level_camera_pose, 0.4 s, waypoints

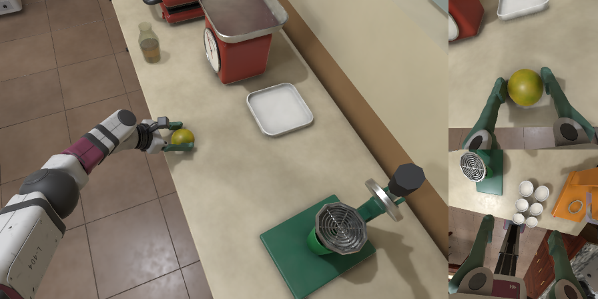R 271 313 -95, 0 100 0, 37 0 -93, 100. L -103 743 450, 71 59 38, 47 0 -88, 64. Camera 765, 2 88 48, 100 -3 0
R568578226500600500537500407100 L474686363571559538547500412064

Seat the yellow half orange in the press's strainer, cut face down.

L474684363571559538547500412058
